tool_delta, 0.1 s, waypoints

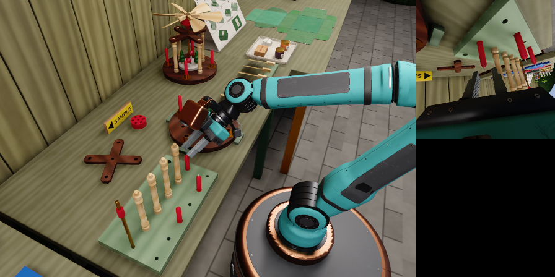R -58 633 626, -70 62 -37, 47 0 -88, 28. Camera 742, 0 68 73, 100 0 0

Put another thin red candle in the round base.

R512500509500501500500
